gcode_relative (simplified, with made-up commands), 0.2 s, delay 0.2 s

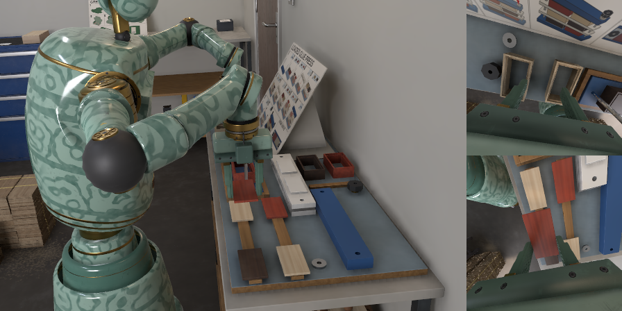R 375 -354 133, 1 0 -100, 100 -2 1, 47. L 412 225 76, 0 -1 -100, -1 -100 1, 66. Base. Camera 279 -1198 572, 8 92 -39, 99 -11 -5

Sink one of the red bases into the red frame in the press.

T1 G91 G1 X4.6 Y42.1 Z23.4 A0.0 B0.0 C0.0 S39.9
